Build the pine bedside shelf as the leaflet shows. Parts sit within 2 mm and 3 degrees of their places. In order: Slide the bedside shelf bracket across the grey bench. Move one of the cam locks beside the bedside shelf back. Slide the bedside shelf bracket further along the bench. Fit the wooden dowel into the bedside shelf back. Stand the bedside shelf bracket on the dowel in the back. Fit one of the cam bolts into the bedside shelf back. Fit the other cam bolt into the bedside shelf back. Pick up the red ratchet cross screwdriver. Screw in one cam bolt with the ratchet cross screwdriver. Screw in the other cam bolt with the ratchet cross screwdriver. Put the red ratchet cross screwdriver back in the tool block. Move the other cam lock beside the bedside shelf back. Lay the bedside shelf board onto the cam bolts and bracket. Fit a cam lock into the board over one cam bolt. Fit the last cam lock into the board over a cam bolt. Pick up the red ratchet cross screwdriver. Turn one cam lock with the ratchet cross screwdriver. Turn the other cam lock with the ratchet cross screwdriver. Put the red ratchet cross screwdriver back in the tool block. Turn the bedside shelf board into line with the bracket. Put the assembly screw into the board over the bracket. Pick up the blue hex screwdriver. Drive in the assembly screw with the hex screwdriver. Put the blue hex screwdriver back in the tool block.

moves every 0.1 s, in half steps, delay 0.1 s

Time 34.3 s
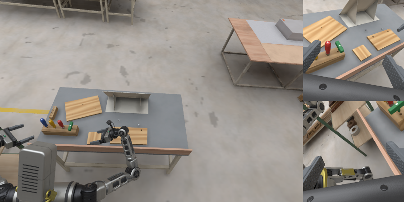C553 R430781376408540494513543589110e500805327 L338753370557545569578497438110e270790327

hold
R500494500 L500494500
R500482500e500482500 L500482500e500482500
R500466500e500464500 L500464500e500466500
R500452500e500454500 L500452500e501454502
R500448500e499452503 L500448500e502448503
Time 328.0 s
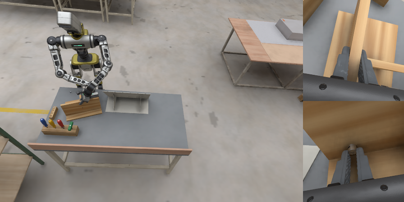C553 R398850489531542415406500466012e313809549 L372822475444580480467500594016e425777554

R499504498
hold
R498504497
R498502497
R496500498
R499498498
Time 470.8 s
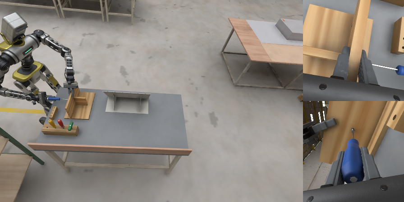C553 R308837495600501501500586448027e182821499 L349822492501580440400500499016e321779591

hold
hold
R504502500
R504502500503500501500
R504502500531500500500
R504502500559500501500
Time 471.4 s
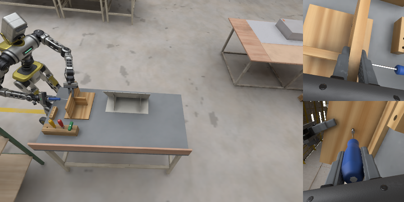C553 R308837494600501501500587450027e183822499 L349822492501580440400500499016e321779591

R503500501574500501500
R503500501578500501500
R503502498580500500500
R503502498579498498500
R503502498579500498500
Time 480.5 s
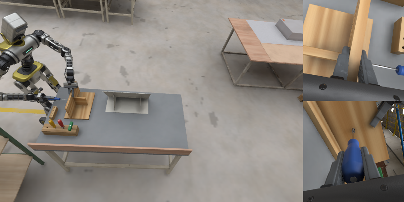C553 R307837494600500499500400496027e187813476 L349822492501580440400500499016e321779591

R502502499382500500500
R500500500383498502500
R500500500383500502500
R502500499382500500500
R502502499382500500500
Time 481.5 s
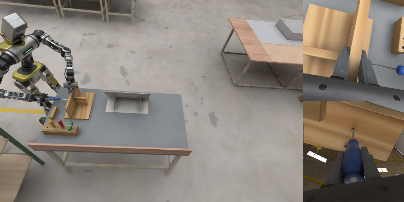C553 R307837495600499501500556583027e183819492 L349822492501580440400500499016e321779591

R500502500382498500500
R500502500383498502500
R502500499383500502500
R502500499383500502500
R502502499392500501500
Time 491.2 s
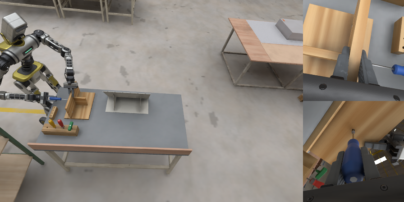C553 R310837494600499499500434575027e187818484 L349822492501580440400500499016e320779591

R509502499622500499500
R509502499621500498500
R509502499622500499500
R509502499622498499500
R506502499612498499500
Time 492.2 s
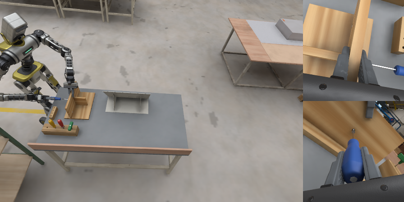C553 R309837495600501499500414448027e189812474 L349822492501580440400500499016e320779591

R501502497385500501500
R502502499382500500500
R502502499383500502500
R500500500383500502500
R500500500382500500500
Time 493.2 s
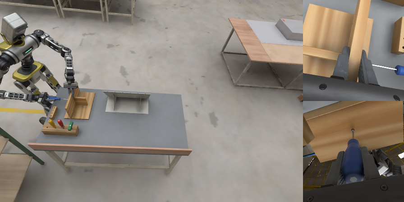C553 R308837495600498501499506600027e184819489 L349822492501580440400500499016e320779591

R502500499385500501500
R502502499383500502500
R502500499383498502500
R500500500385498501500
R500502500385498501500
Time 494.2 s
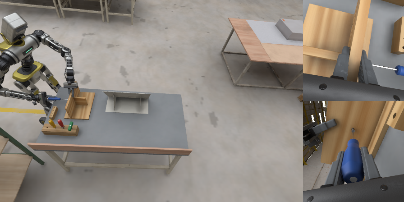C553 R308837495600501502500586450027e183822500 L349822492501580440400500499016e320779591

R504502500
hold
R502502499500500500500
R502500499
R508500497
R515502498506500501500
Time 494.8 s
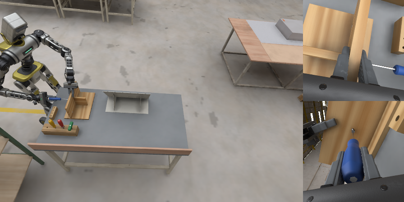C553 R309837495600501502500586448027e184823499 L349823492501580440400500499016e320779591

R513502499531500500500
R509502499557500500500
R507502500571500501500
R507502500573500500500
R507502500549500500500
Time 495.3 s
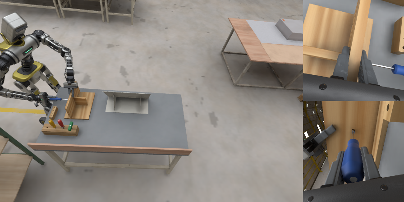C553 R311837495600500502500598480027e185823498 L349823492501580440400500499016e320779591

R509502499522498501500
hold
R507502500
R507502500513500502500
R507500500553500502500e506496482
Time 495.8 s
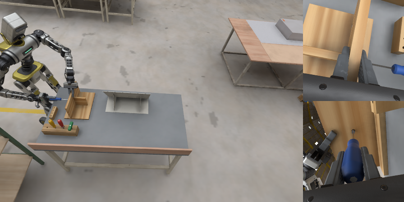C553 R311837494600500502500600500027e185823497 L349823492501580440400500499016e320779591

R507500500597500501500
R509502499618500500500
R509502499622500499500
R509500499622500499500
R509500499622500499500
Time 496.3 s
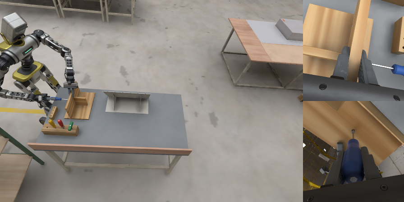C553 R311837494600499501500572570027e186821493 L349823492501580440400500499016e320779591

R509500499622498499500
R509500499622500499500
R509500499622500499500
R509502499624500498500
R509502499624500498500e514488458
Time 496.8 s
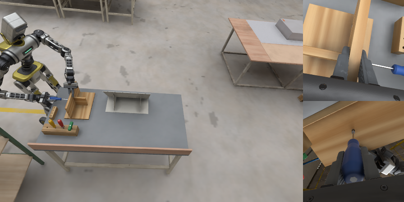C553 R311837494600499499500472596027e186820489 L349823492501580440400500499016e320779591

R509500499622500499500e514486458
R508500497622498499500e515486463
R508502497624498498500e515488467
R509502499622500499500e516488469
R509500499622500499500e515490472
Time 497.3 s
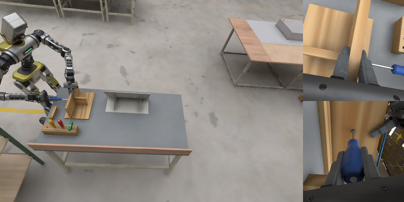C553 R311837494600499499500402520027e189816479 L349823492501580440400500499016e320779591

R509502499622500499500
R506502499615500499500
R497500499
R487500498507500500500
R486502500451500500500
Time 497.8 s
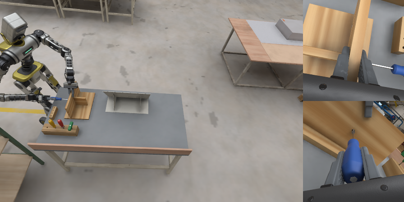C553 R311837494600501499500424435027e191813474 L349823492501580440400500499016e320779591

R493500500407498501500
R502500499386500502500
R502502499382500500500
R499502498382500500500
R499500498383498502500
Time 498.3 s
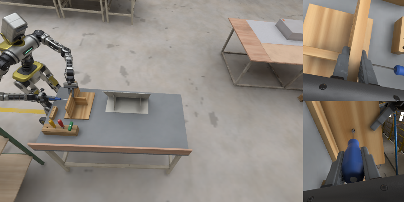C553 R309837494600500498500400509027e188815478 L349823492501580440400500499016e320779591

R500500500383500502500
R502500499382500500500
R502502499383500502500
R502502499385500501500
R500502500385500501500
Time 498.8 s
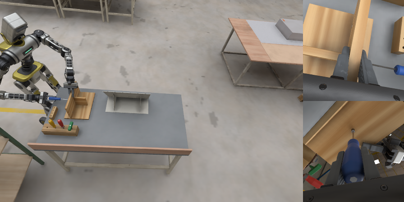C553 R309837494600499500500463593027e185818487 L349823492501580440400500499016e320779591

R500502500383500502500
R500502500383498502500
R502500499383498502500
R502500499382500500500
R500500500384500499500
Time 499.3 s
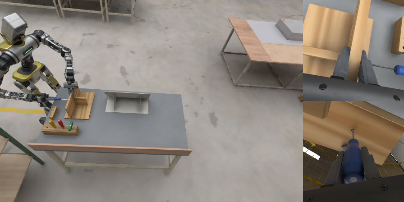C553 R309837494600500502499565576027e184820492 L349823492501580440400500499016e320779591

R500502500385500501500
R501502497383500502500
R502500499383498502500
R502500499392498501500
R506502499432500500500
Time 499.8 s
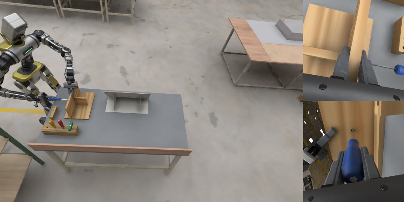C553 R309837494600501502499597477027e183822497 L349823492501580440400500499016e320779591

R509502499
R509502499497500499500
hold
hold
hold
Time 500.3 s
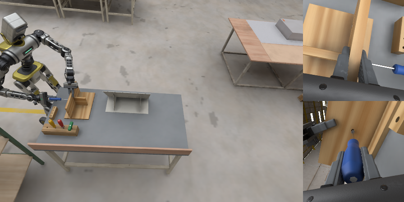C553 R310837494600501502500586448027e184823499 L349823492501580440400500499016e320779591

R507500500
R514500500506500501500
R513500502531500500500
R509502499557500500500
R507502500571500501500
R507502500571498501500
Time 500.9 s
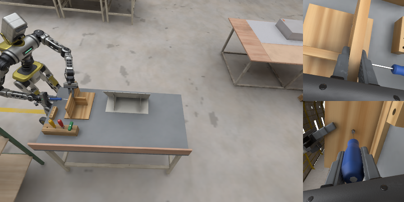C553 R311837495600501501500595468027e185823498 L349823492501580440400500499016e320779591

R507502500549498500500
hold
hold
R507500500555500501500
R507500500603500499500e506494475
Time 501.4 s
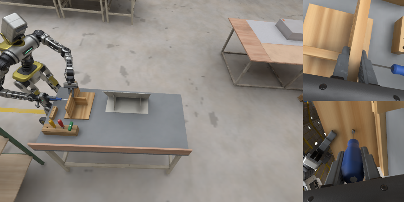C553 R311837495600500502500600499027e186823497 L349823492501580440400500499016e320779591

R507500500621498498500
R509500499622498499500
R507500500622498499500
R507500500622500499500
R507500500624500498500
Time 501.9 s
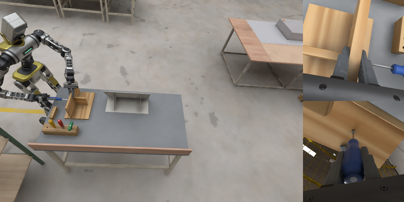C553 R311837494600499501500555583027e186821492 L349823492501580440400500499016e320779591

R509500499624498498500
R509500499622498499500
R509500499622500499500
R507500500624500498500
R509500499624500498500
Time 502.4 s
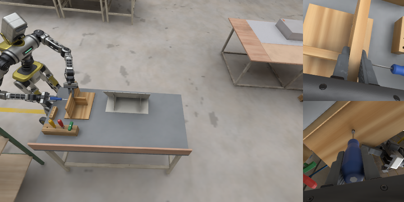C553 R311837494600499499500452588027e187819486 L349823492501580440400500499016e320779591

R509500499624498498500
R509500499624498498500
R509500499622500499500
R509500499622500499500
R509500499624500498500
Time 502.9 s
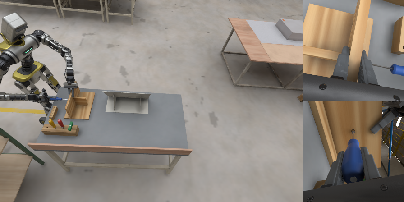C553 R311837494600500498500400499027e190816478 L349823492501580440400500499016e320779591

R506500499615498499500
R497500499
R488500500507500500500
R487500501451500500500
R490500499406498500500
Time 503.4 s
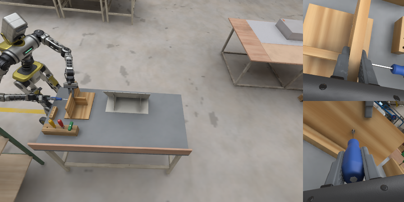C553 R311837494600501499500423437027e191813474 L349823492501580440400500499016e321779591

R499502498385498501500
R502502499383500502500
R500500500385500501500e491512527
R500500500384500499500
R501502497382500500500
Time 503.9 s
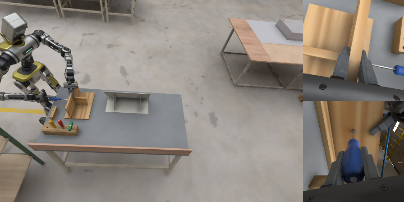C553 R309837495600500499500405530027e187815480 L349823492501580440400500499016e320779591

R502502499383500502500
R502500499383500502500
R500500500383500502500
R499502498383500502500
R500502500382500500500
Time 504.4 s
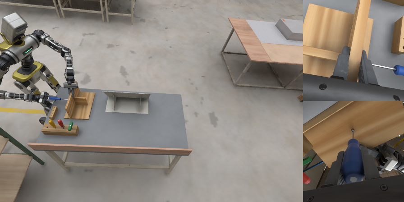C553 R309837495600499500500484599027e185819488 L349823492501580440400500499016e320779591

R502502499382498500500
R502502499385498501500
R500502500385500501500
R500500500385500501500
R500500500383500502500
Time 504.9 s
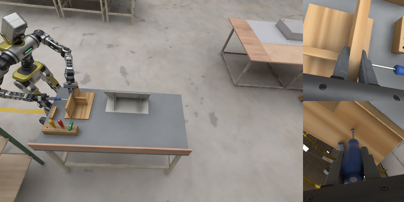C553 R309837495600499502499580560027e184821494 L349823492501580440400500499016e320779591

R501500497382500500500
R502500499384498499500
R502502499392498501500
R506502499432500500500
R509500499
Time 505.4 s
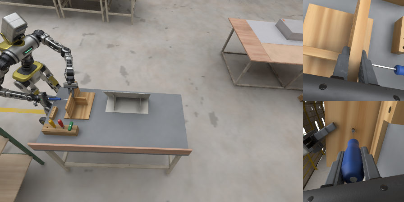C553 R309837494600501502500591458027e184822498 L349823492501580440400500499016e320779591

R509500499
R504502500501500502500
hold
R500500500500500500500
R502500499
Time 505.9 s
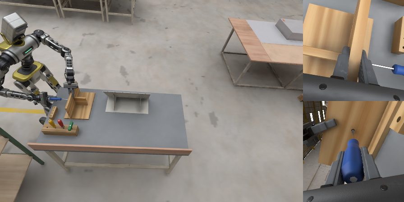C553 R310837495600502502499586448027e185823498 L349823492501580440400500499016e320779591

R509500499
R516500499504500500500
R512502500531500500500
R509502499558500499500
R507502500573500500500
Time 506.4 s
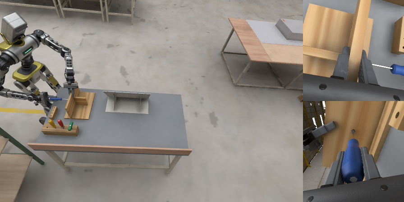C553 R312837495600501502500593462027e186823498 L349823492501580440400500499016e320779591

R507500500571500501500
R507500500549498500500
hold
hold
hold
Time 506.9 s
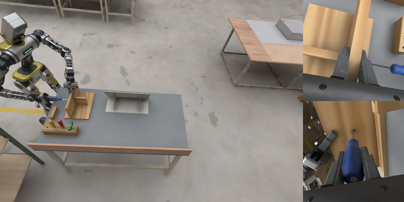C553 R312837494600500502500600499027e186823497 L349823492501580440400500499016e320779591

R507500500554500500500
R507500500603500499500
R507500500622500499500e507496474
R507500500622498499500
R509500499624498498500
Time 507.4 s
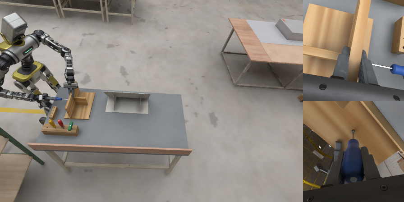C553 R312837495600499501500579561027e186822495 L349823492501580440400500499016e320779591

R507500500624500498500
R507498500624500498500
R509498499624498498500
R509498499624498498500
R509500499624500498500
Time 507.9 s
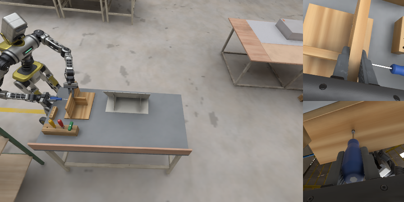C553 R312837494600498500500483599027e187821489 L349823492501580440400500499016e320779591

R507500500624500498500
R509500499624498498500
R509500499624498498500
R509500499624500498500
R509500499624500498500
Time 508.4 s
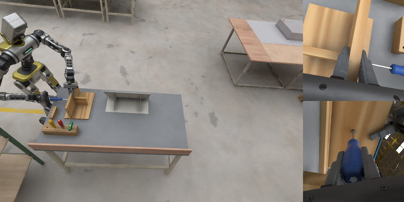C553 R312837494600499498500405531027e189817481 L349823492501580440400500499016e320779591

R509500499624500498500
R509500499624498498500
R506500499615498499500
R497500499
R487500501507500500500
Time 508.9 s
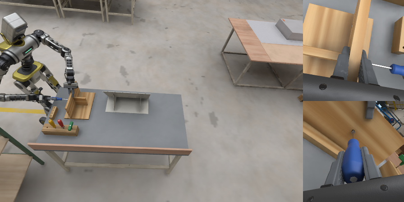C553 R312837494600501499500423436027e192814475 L349823492501580440400500499016e320779591

R487500501451500500500
R493498500406500500500
R499500498385500501500
R499502498383500502500
R500502500383500502500e490510522
